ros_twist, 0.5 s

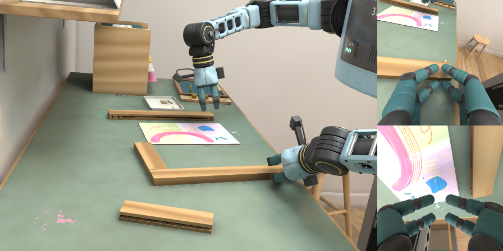R 379 -283 53, -25 6 -97, -15 -99 -2, 16, tips 19 -16 109, 19 16 109, -19 16 109, -19 -16 109. L 276 54 29, 2 -84 -54, -97 -14 18, 4, tips 19 10 131, 19 -10 131, -19 -9 130, -19 10 131. Base. Camera 645 892 396, -16 -94 -31, -99 14 10

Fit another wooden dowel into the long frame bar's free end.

right_twist: {linear: {x: 0.101, y: -0.175, z: -0.021}, angular: {x: -0.22, y: 0.08, z: -1.57}}
right_gripper: {position: 0.016}
right_thumb: {thumb_x: 0.000, thumb_y: 0.000, thumb_z: 0.000}
right_index: {index_x: 0.000, index_y: 0.000, index_z: 0.000}
right_middle: {middle_x: 0.000, middle_y: 0.000, middle_z: 0.000}
right_ring: {ring_x: 0.000, ring_y: 0.000, ring_z: 0.000}
left_twist: {linear: {x: 0.000, y: 0.000, z: 0.000}, angular: {x: 0.00, y: 0.00, z: 0.00}}
left_gripper: {position: 0.004}
left_thumb: {thumb_x: 0.000, thumb_y: 0.000, thumb_z: 0.000}
left_index: {index_x: 0.000, index_y: 0.000, index_z: 0.000}
left_middle: {middle_x: 0.000, middle_y: -0.003, middle_z: 0.001}
left_ring: {ring_x: 0.000, ring_y: 0.000, ring_z: 0.000}
cmd_vel: {linear: {x: 0.000, y: 0.000}, angular: {z: 0.000}}
